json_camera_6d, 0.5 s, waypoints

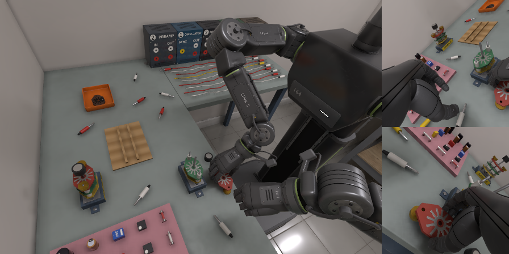R 109 167 656, -9 67 73, -91 25 -34, 47, tips 13 10 105, 18 69 105, 3 69 105, -11 65 103, -23 66 92. L 133 169 471, -9 47 88, 100 7 7, 16, tips 13 -20 105, 13 -59 106, 5 -36 62, -8 -34 55, -18 -32 50. Base. Camera 619, 9 -67 -73
{"right": {"position": [0.109, 0.167, 0.656], "rotation": [0.408, 0.698, -0.589, -0.908, 0.245, -0.339], "gripper": 0.047, "thumb": [0.013, 0.010, 0.105], "index": [0.018, 0.069, 0.105], "middle": [0.003, 0.069, 0.105], "ring": [-0.011, 0.065, 0.103], "little": [-0.023, 0.066, 0.092]}, "left": {"position": [0.133, 0.169, 0.471], "rotation": [0.031, -0.879, 0.477, 0.995, 0.071, 0.067], "gripper": 0.016, "thumb": [0.013, -0.020, 0.105], "index": [0.013, -0.059, 0.106], "middle": [0.005, -0.036, 0.062], "ring": [-0.008, -0.034, 0.055], "little": [-0.018, -0.032, 0.050]}, "base": [0.000, 0.000, 0.000]}

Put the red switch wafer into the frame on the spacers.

{"right": {"position": [0.109, 0.093, 0.575], "rotation": [0.400, 0.703, -0.589, -0.912, 0.240, -0.333], "gripper": 0.032, "thumb": [0.012, 0.015, 0.105], "index": [0.018, 0.064, 0.105], "middle": [0.003, 0.065, 0.105], "ring": [-0.010, 0.064, 0.102], "little": [-0.023, 0.064, 0.092]}, "left": {"position": [0.133, 0.169, 0.470], "rotation": [0.031, -0.879, 0.476, 0.995, 0.072, 0.067], "gripper": 0.016, "thumb": [0.012, -0.020, 0.105], "index": [0.013, -0.060, 0.105], "middle": [0.005, -0.037, 0.062], "ring": [-0.008, -0.034, 0.055], "little": [-0.017, -0.032, 0.049]}, "base": [0.000, 0.000, 0.000]}
